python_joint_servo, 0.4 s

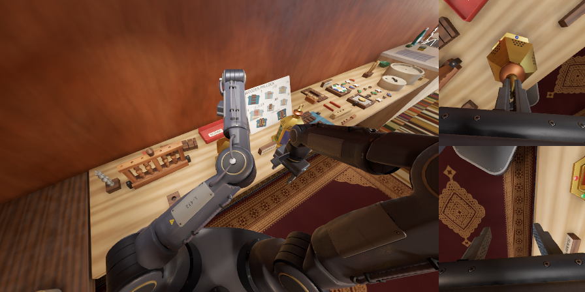R joints -42 12 -48 119 -15 53 60, 358 -257 225, 0 0 -100, 83 55 0, 68. L joints -55 84 -104 49 74 105 164, 556 -50 295, 0 0 -100, -29 -96 0, 5. Torso joints 578. Base. Head 0 50. Camera 48 -1 768, 64 0 -77, 0 -100 0
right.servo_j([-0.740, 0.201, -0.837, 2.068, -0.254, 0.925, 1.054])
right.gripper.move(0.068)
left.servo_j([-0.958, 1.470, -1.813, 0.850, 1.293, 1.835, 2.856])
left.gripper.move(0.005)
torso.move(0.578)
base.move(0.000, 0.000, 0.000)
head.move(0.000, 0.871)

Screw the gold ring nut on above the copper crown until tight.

right.servo_j([-0.740, 0.200, -0.837, 2.068, -0.255, 0.926, 1.055])
left.servo_j([-0.963, 1.469, -1.809, 0.855, 1.289, 1.835, 2.857])
left.gripper.move(0.000)
